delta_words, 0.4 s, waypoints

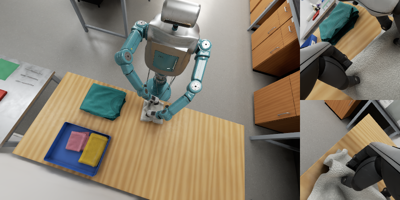R 111 1023 375, 0 100 0, 97 0 -24, 8, tips 14 32 124, 21 54 126, 4 56 125. L 83 1023 251, -1 100 0, 97 1 -25, 8, tips 15 -32 125, 21 -54 126, 4 -54 125. Base. Camera 1887, 7 93 36, 100 -7 0

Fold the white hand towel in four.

R left 1 up 32 away 2 ccw 1 tipright 1 close 7t502510497i499493498m500495499 L left 3 up 32 away 1 ccw 1 close 8t500496499i500504499m500501500 B500500500
